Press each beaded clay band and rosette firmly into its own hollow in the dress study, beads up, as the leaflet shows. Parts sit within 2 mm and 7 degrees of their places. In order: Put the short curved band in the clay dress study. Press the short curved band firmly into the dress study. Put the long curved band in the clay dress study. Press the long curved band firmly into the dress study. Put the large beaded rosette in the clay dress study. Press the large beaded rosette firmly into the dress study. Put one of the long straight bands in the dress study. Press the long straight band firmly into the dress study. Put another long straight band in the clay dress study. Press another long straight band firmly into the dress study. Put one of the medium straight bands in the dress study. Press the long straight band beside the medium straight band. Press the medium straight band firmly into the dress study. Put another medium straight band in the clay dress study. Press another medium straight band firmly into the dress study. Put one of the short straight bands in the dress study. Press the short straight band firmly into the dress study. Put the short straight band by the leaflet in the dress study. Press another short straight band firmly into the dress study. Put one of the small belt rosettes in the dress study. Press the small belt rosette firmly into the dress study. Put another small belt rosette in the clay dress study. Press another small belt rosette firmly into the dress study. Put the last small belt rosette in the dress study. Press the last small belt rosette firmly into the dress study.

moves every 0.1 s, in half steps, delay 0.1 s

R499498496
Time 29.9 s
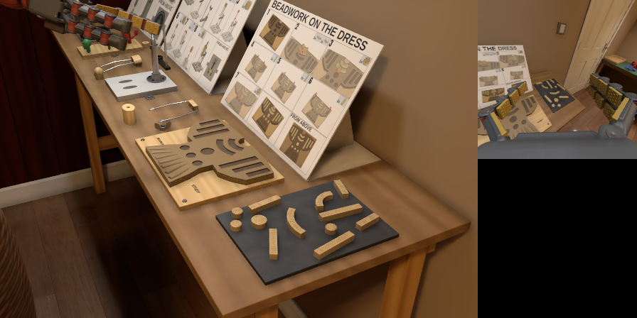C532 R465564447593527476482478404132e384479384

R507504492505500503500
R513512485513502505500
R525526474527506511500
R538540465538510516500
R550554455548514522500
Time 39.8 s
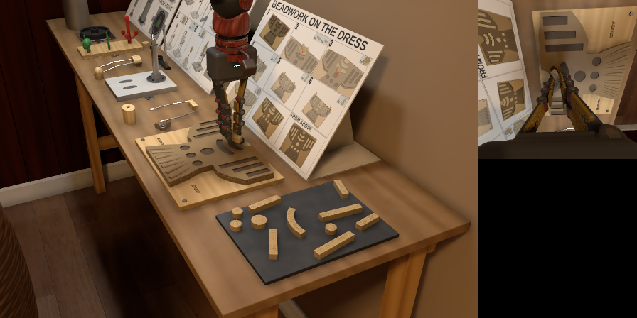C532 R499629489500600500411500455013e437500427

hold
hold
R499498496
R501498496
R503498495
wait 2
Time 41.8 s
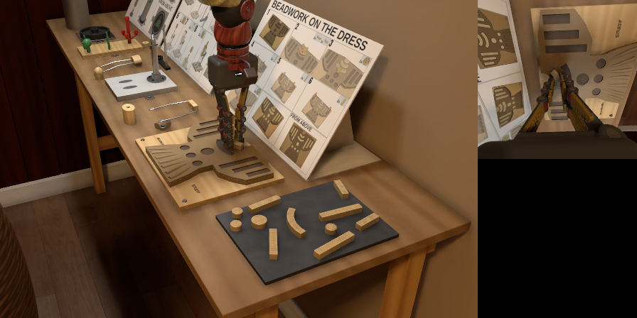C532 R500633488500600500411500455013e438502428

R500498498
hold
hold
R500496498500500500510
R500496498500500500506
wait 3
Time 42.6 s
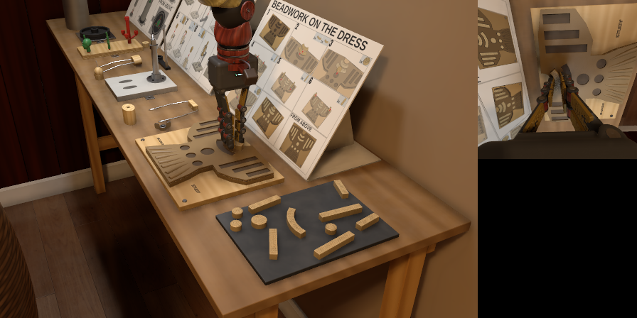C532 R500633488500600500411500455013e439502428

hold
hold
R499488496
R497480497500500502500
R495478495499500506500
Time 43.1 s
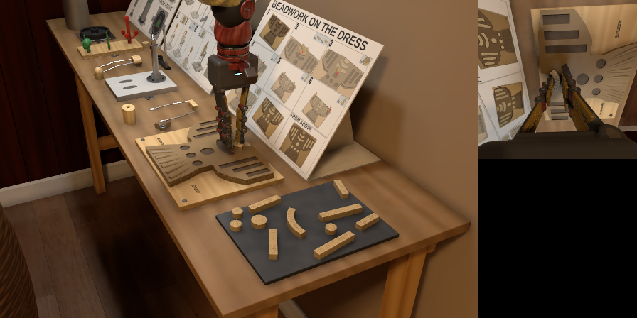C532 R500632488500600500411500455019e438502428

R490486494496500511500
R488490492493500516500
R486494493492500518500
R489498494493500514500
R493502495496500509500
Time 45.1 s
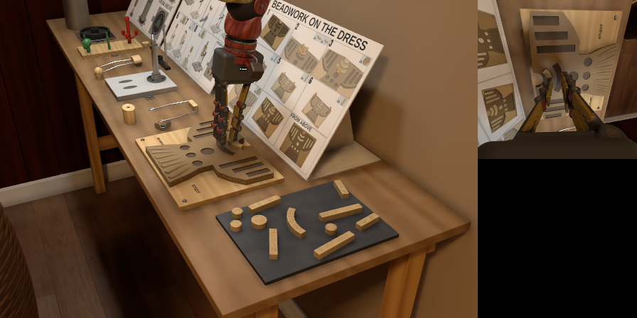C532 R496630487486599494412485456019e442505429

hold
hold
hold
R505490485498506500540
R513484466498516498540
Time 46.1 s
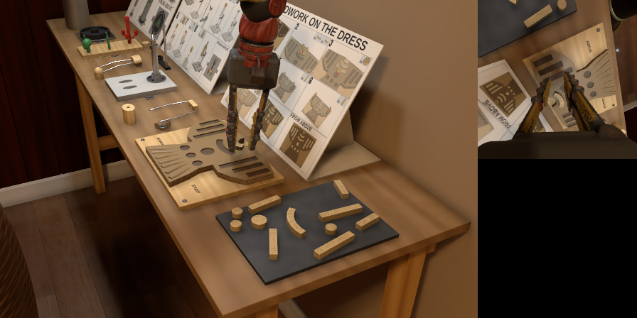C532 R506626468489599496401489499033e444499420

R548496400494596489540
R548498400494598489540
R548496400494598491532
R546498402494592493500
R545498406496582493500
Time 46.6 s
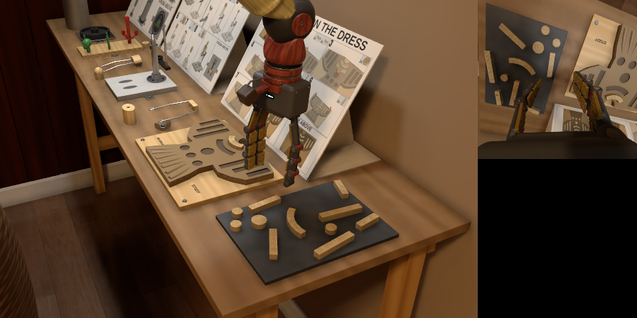C532 R519626442495600500435497576077e447494405

R537504416496566493500
R532508430499550494500
R522518450499534496500
R514524468497522497500
R503522485498510498500
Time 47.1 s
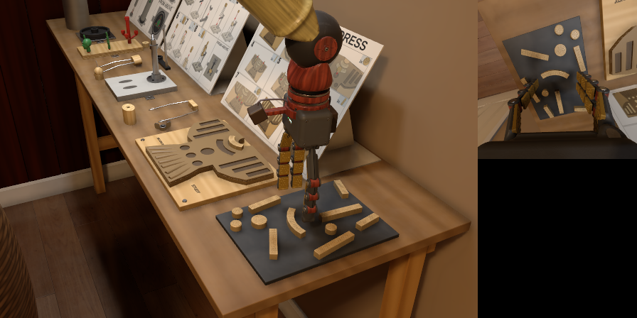C532 R528629425499600501477499597087e451495396

R499512496
R496504499
hold
hold
R498496500
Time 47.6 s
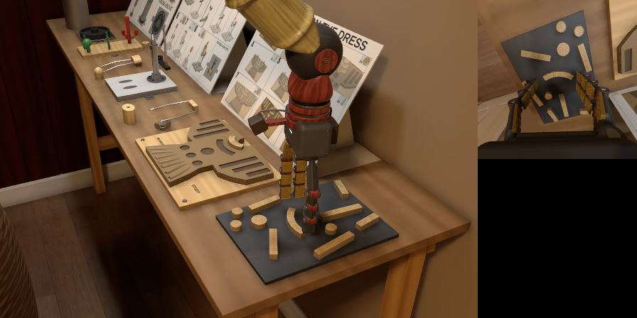C532 R529633423500600500482500598087e452497396

Re492520500
hold
hold
hold
hold
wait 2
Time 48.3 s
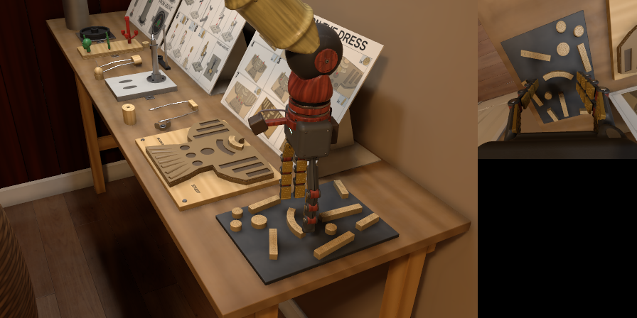C532 R529633423500600500481500598087e451498396

hold
R496496501
R495496503
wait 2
R498496498
R498498498
R498504500
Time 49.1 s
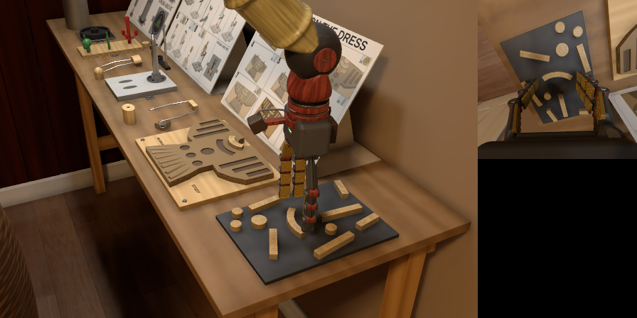C532 R529633423500600500481500598087e451498396

R497514503
R497518503
R496516501
R496510501
R498506498
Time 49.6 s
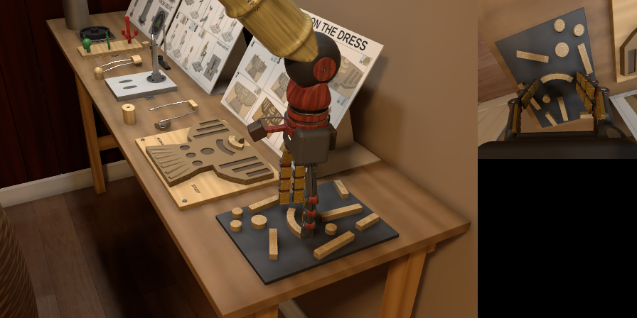C532 R529637424500600500481500598087e453500397

hold
hold
hold
R496496501500500498460
R496496501500500498460
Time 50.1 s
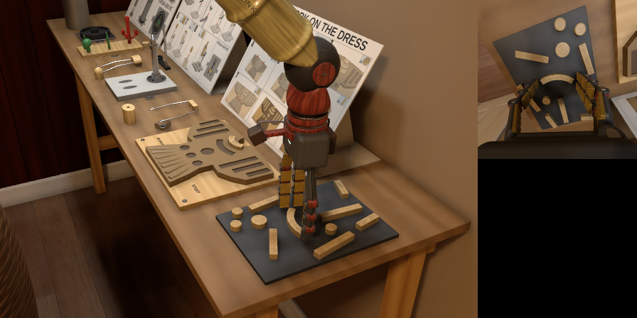C532 R529638424500600500481500598087e453501397

R496496501500500500460
hold
R498498498500500500460
R498496500500500500460
R498496500500500500490
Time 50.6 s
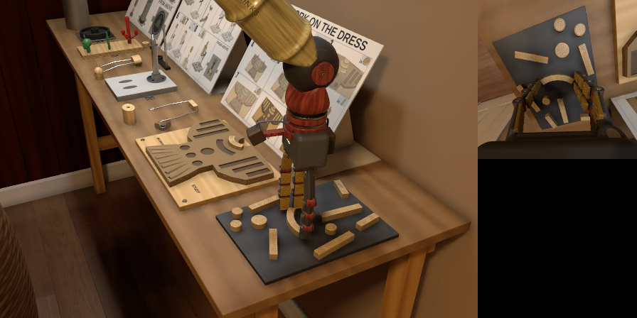C532 R529638424500600500481500598076e453501397

R498496500500500500490
R498496498500500500490
Re496512501
hold
hold
hold
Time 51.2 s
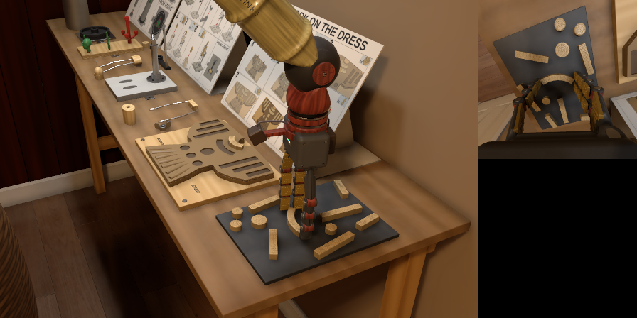C532 R529638424500600500481500598076e453501397

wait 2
R498480500
R497462503
R488442519500498498500
R476436540500494500500
R463448567500490500500
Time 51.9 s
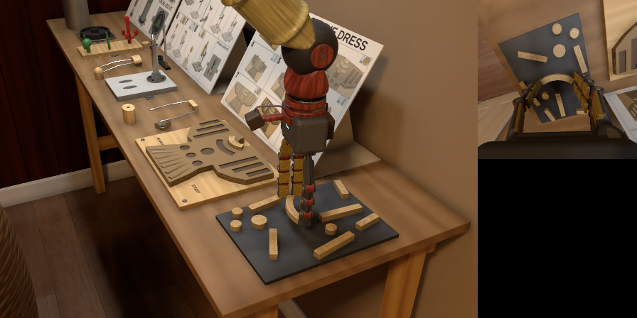C532 R528632425500600500481500598076e450497396

R455472585500490502500
R451490594500488500500
R451494594500488500500
R448496593500486500500
R448496593502486502500
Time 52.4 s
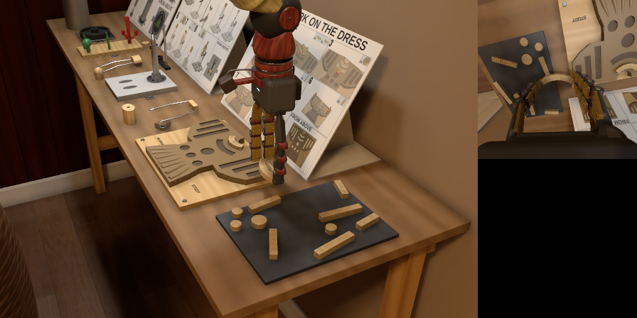C532 R516625449501600499471501596076e443493405

R451496594502486502500
R450496592502488502500
R452498590502488500500
R455498585502490500500
R461498576502492500500
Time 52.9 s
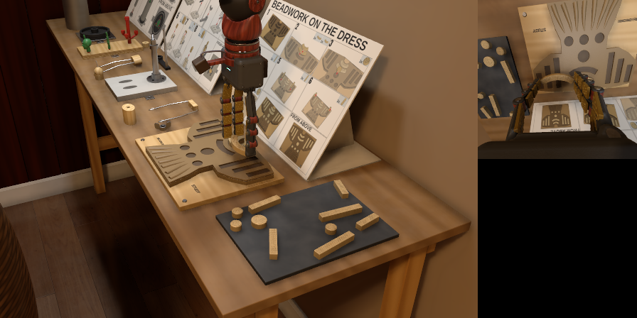C532 R503625473501600500459501591076e438494417

R466502562500494502500
R474510542500494502500
R484514530
R492516512
R497512503502500500500
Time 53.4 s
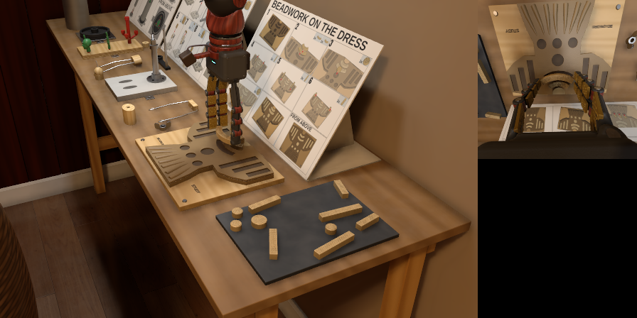C532 R496628487500600499455501589076e435497425

hold
hold
hold
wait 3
R501498496
hold
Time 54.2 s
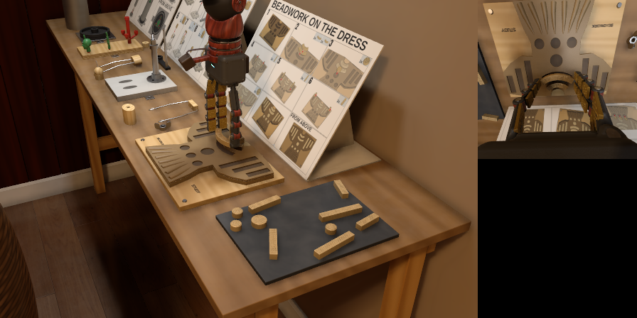C532 R496629487500600500455500589076e435498426

R501496496
hold
hold
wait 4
R500504498
R500510500
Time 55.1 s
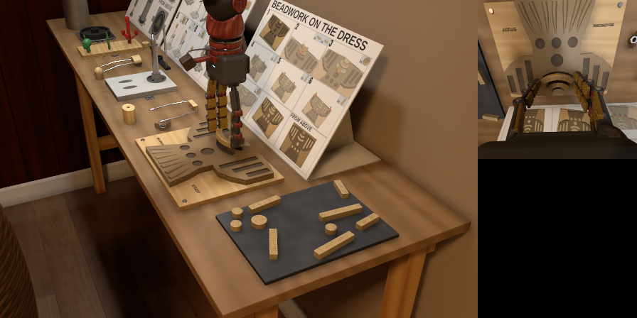C532 R496629486500600500455500589076e436498426

R500514500
R502510500
R500508498
R499506496
hold
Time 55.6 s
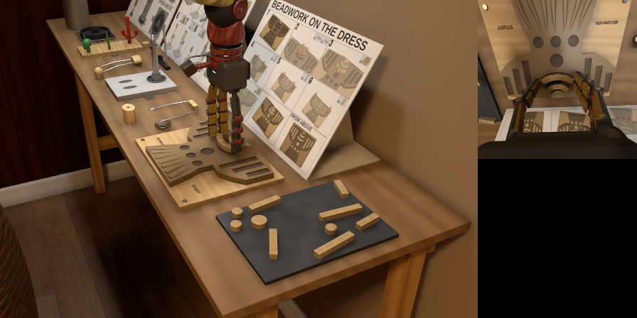C532 R496633487500600500455500589076e437500427

R499500496
hold
R500498498
hold
hold
R500496498500500500510
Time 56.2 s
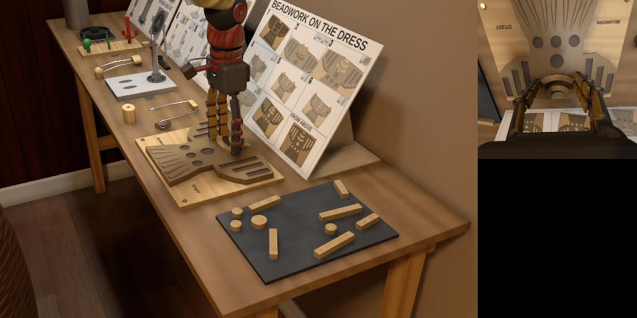C532 R496634487500600500455500589076e437501427

R500496498500500500506
hold
hold
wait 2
Re497518497
R499490496
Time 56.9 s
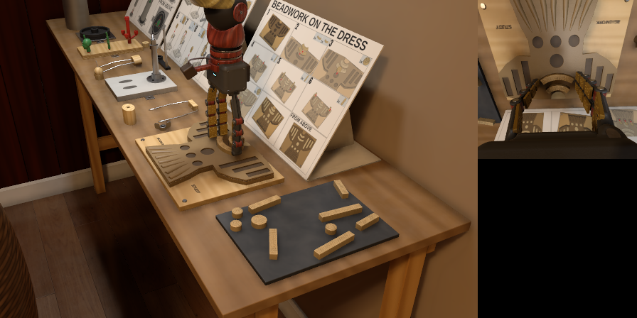C532 R496634487500600500455500589082e437501427

R498484498
R495482503504500501500
R490484510507500503500
R483486516509500504500
R478488523511500506500
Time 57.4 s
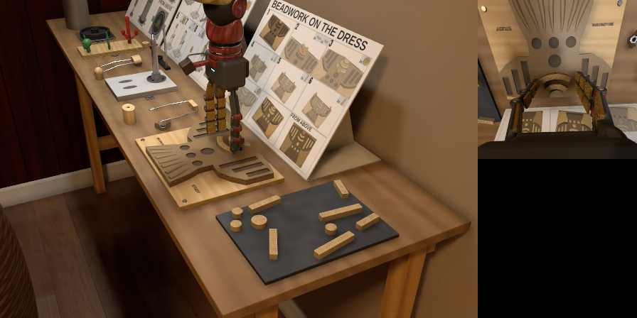C532 R495631487500600501455499589082e436500426

R475492528514500507500
R475492528514500507500
R482496520511500506500
R488498513509500504500
R493504504
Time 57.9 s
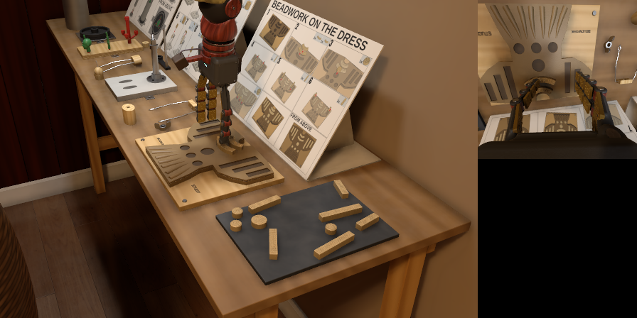C532 R490630494494599511456487589082e434499425

R498508498
R499510496
R499508496
R497512497
R497512497
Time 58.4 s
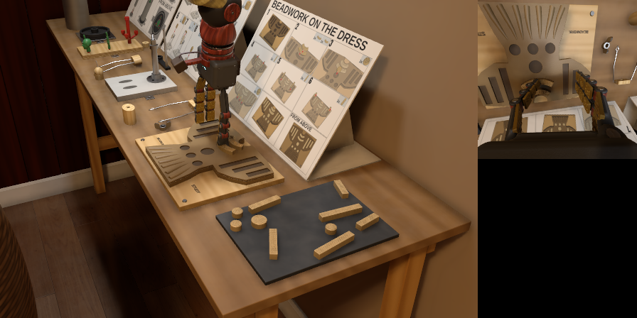C532 R489631495494599514456485588083e435499426

R497512497
hold
hold
hold
R496498501
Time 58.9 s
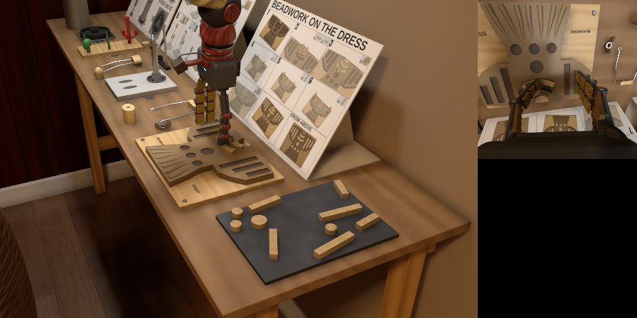C532 R489632495494599513456486589083e435500426

R497488503
R497480503
R500474498
R499478496
hold
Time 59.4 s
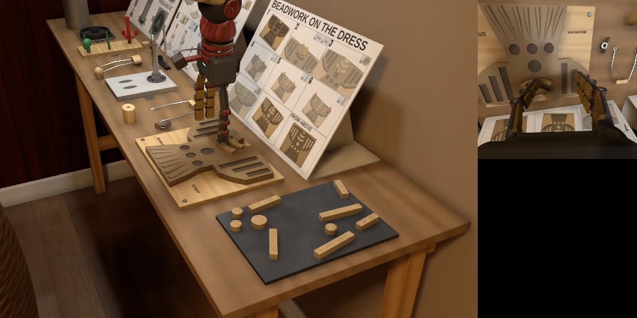C532 R489629496493599514456485588082e434498425

hold
hold
R504492483500500500460
R510486461498502498460
R518484433498506498460
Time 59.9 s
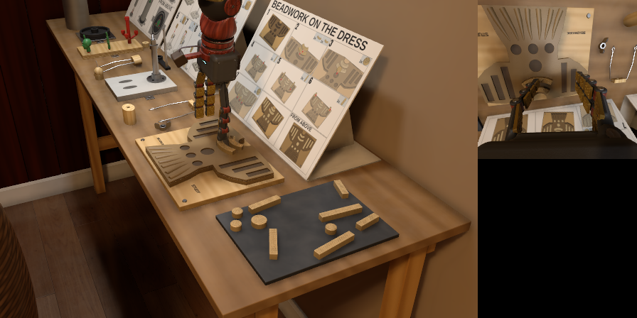C532 R489628495493599514456484588082e434497424

R527488408496508499500
R532494391494510499460
R533498389491510498460
R533498389491512498500
R533498389489514498500
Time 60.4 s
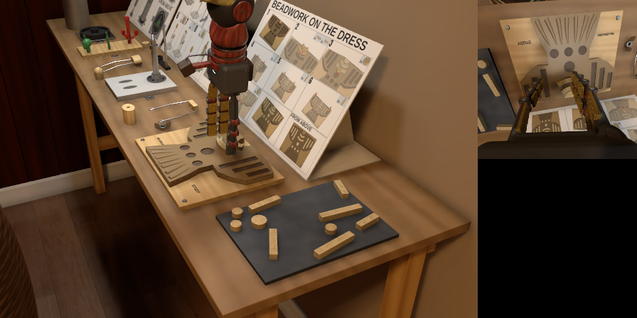C532 R496626472495599511462488592057e435491413

R533496387489514498500
R533498387491514496500
R533498389491512496500
R530498393491512498500
R528502404493510497500
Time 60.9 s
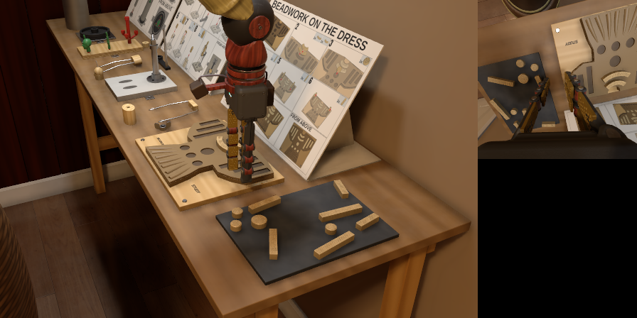C532 R504626446498600505472495596034e437488402

R524506419493508497500
R518514439
R510520459496502499500
R504520479
R501514494
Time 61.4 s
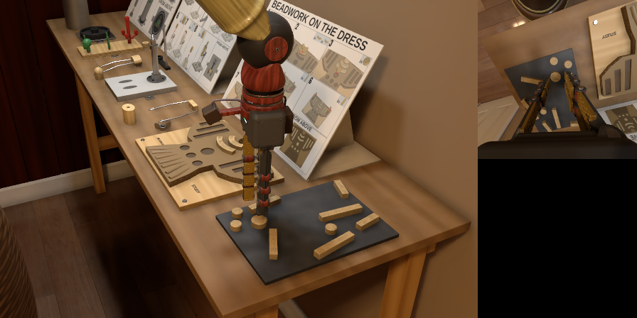C532 R511630424500600501479499598034e441489395

R498506500
hold
hold
hold
hold
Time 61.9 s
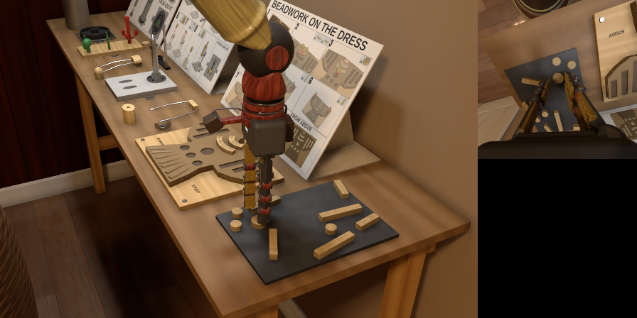C532 R512632423500600500479500598034e442490395

hold
hold
R497496503
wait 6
R498506500500502500500
R498516500
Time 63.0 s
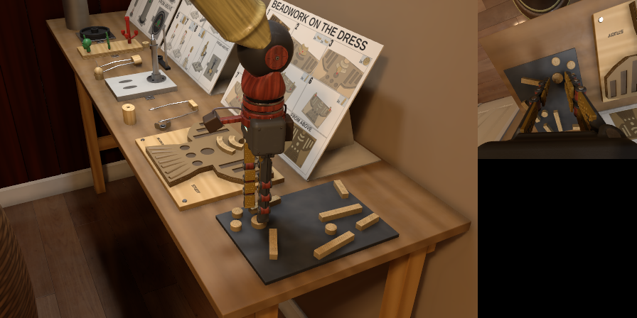C532 R512632424500600500479500598034e442490395

R496520501
R496516501
R496512499
R498506498
hold
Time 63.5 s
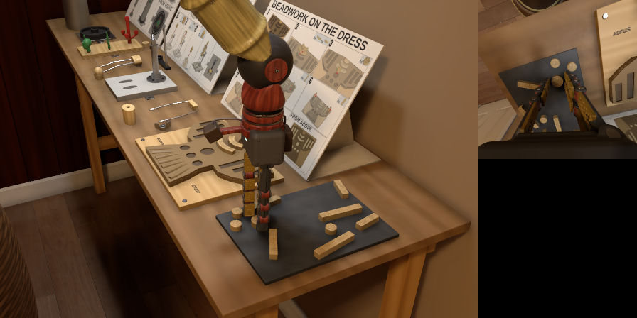C532 R512637424500600500480500598034e444493396

hold
R498496500502500500466
hold
hold
hold
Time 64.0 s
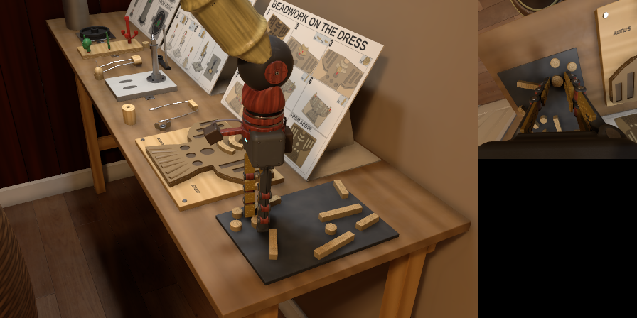C532 R512637424500600501480499598034e444493396

hold
hold
hold
hold
R498480498
R495460503
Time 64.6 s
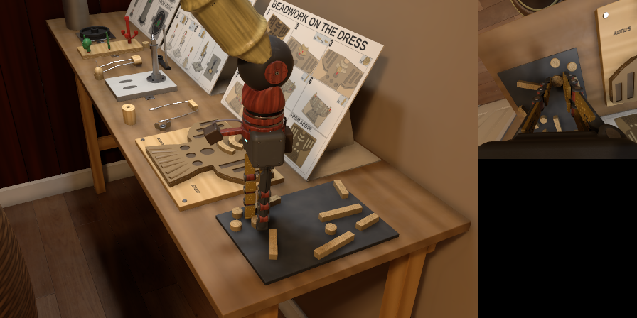C532 R512637424500600501480499598026e444493396

R489440523500496498500
R476438548498494500500
R467452575498490500500
R459476593500488502500
R456490599500486502500
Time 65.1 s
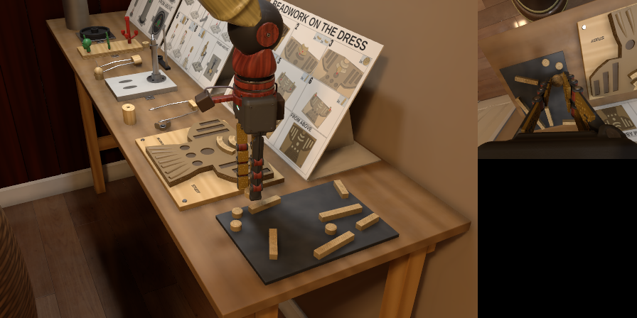C532 R508625433501600500476500597026e437486399

R456494599502486502500
R454496600502486500500
R454498598502486500500
R455498598502486500500
R459498593502486502500
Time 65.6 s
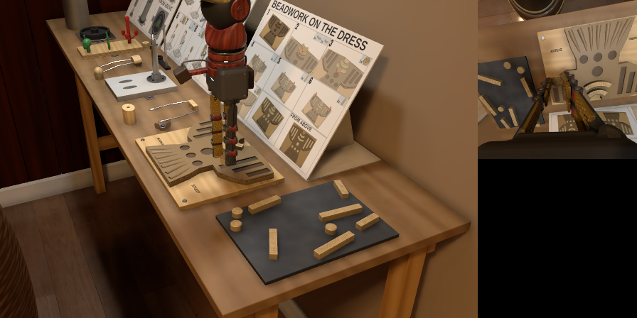C532 R496624459501600499464501593026e432487411

R462500582502490502500
R470504568502492502500
R478508550
R485514534502498500500
R491516516502498500500
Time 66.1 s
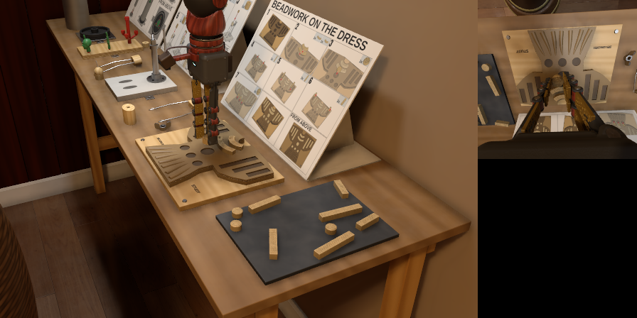C532 R487626479500600500456500590026e430490421

R497512503
R500504498
Re497532495
hold
Re497528497
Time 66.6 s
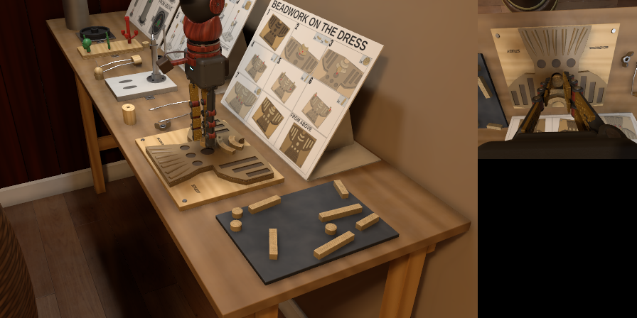C532 R486629482500600500455500589026e430492423

hold
R499498496
hold
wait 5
R501496496
R503496495
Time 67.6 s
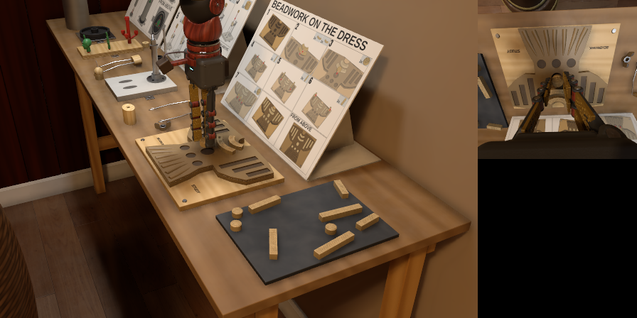C532 R486629482500600500455500589026e430493422

hold
hold
hold
R500504498
R502510498
R501512496
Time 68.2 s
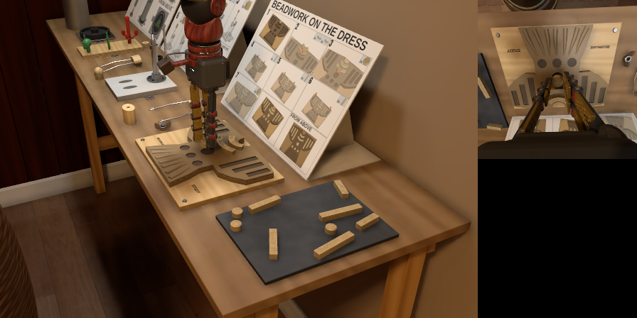C532 R486630482500600500455500589026e430493422

R502510498
R499508496
R499506496
R499504496
hold
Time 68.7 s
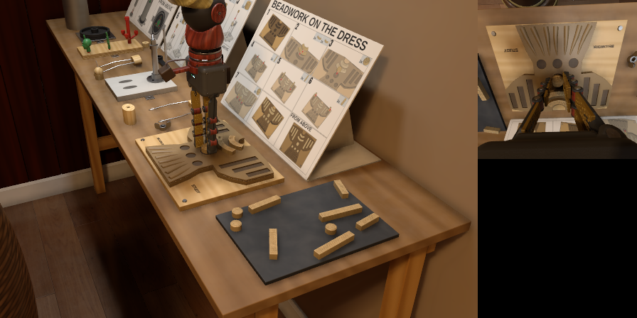C532 R486633481500600500455500589026e431495423

hold
R500498498500500500510
R500498498500500500506
hold
hold
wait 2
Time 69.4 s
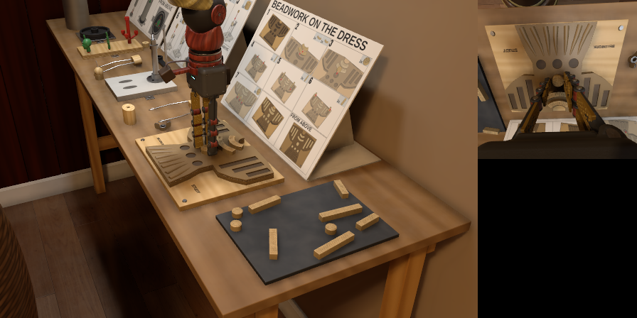C532 R486633482500600500455500589032e431495423

hold
R499488496
R498480498
R497478505507500503500
R494484510511500506500
R493488514516500509500
